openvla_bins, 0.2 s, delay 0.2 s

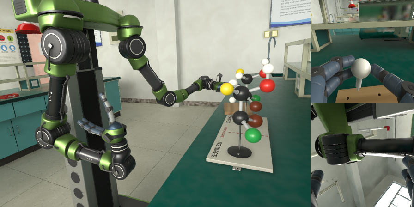R -228 24 714, -69 -72 9, -63 65 43, 126, tips 0 -75 146, 12 74 147, -12 74 147. L 529 -102 1264, 92 11 -37, -39 36 -85, 23, tips 0 20 144, 12 -20 146, -12 -20 146. Base. Camera 1197, -7 -97 -23

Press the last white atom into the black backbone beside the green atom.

128 128 128 128 128 128 255 128 128 128 128 128 128 128 128 128 105 123 105 143 143 108 15 128 127 127 128 129 128 128 129 127 128 128 128
